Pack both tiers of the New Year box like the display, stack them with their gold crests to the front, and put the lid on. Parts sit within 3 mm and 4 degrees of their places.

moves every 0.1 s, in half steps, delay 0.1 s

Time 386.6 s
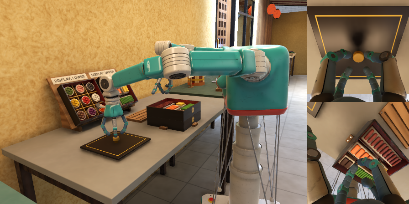C514 R511560524500600500557500582105t500401605i508500623m500519591r492500623e546514587 L454589473500600500480500598040t500527623i527500623m500473623r473500623e517517442

R500558500481498512500
R501544506465500523500
R502530509455500530500
R505516507453500531500
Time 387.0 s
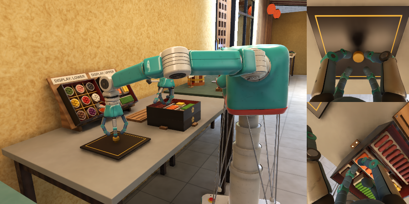C514 R511573522491599486554517582105t500401605i508500623m500519591r492500623e544522596 L454589473500600500480500598040t500527623i527500623m500473623r473500623e517517443

R505508503462500525500
R506504501476500516500
R504500501488500508500
R502498500
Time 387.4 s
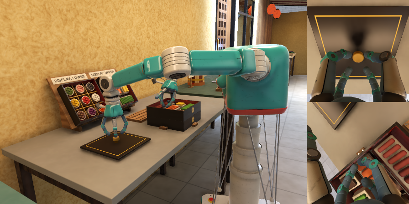C514 R512576523473588460548548573105t500401605i508500623m500519591r492500623e545531613 L454589473500600500480500598040t500527623i527500623m500473623r473500623e517517442

hold
hold
R499502496
R495508493500500498500
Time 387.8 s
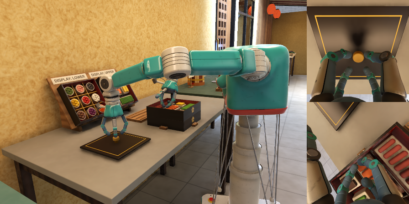C514 R512576523473587458548550572105t500401605i508500623m500519591r492500623e545532614 L454589473500600500480500598040t500527623i527500623m500473623r473500623e517517442

R497514495
R500514500
R502510500i502500501r499500501
R502504502
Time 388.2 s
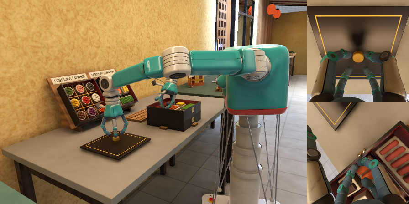C514 R511579522473587458548549572105t500401605i507500623m500519591r492500623e545533613 L454589473500600500480500598040t500527623i527500623m500473623r473500623e517517442

R504500503i503500502r500500501
R504498503i501500500
Rr501500500
Ri499500499r501500499
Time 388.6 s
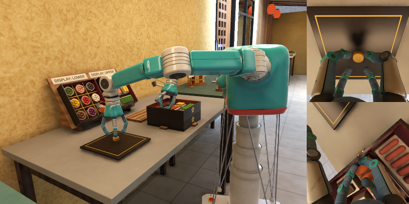C514 R511580522473587458548549572105t500401605i509500624m500519591r492500624e546534613 L454589473500600500480500598040t500527623i527500623m500473623r473500623e517517442

Ri498500499
Ri497500499
Ri498500500r499500499
Ri500500501r499500500
R502496500
R502488500i502500500
R502480498i502500500r500500501
